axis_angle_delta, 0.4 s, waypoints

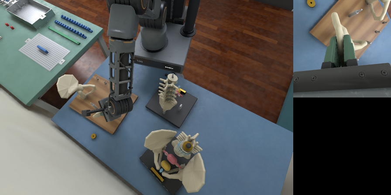R 521 -100 232, 4 -63 -78, -69 -58 43, 10. Base. Camera 655 202 868, -36 -19 -91, -31 95 -7

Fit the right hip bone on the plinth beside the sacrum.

position: -0.4 10.1 10.9; rotation: 0.26 -0.81 -0.53 17.4; gripper: 0.0
base: 0.0 0.0 0.0
